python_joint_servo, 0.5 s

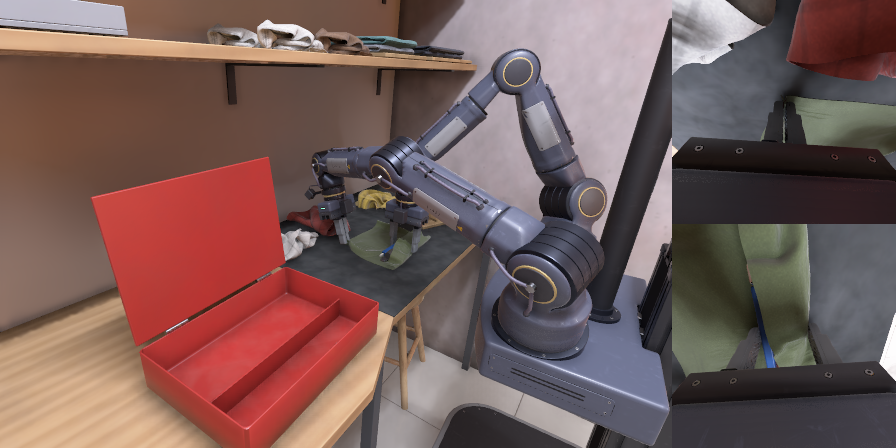R joints -41 43 -28 106 0 42 115, 429 -73 19, -1 0 -100, -100 9 1, 57. L joints -17 78 8 32 -20 95 21, 582 -1 19, -31 2 -95, -9 -100 1, 3. Torso joints 441. Base. Camera 57 845 471, 51 -77 -38, -83 -56 2
right.servo_j([-0.724, 0.752, -0.487, 1.843, -0.003, 0.734, 2.003])
right.gripper.move(0.057)
left.servo_j([-0.305, 1.355, 0.136, 0.562, -0.355, 1.663, 0.369])
left.gripper.move(0.003)
torso.move(0.441)
base.move(0.000, 0.000, 0.000)

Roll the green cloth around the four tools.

right.servo_j([-0.739, 0.730, -0.497, 1.843, -0.009, 0.750, 2.008])
right.gripper.move(0.068)
left.servo_j([-0.305, 1.353, 0.136, 0.564, -0.355, 1.661, 0.369])
left.gripper.move(0.004)
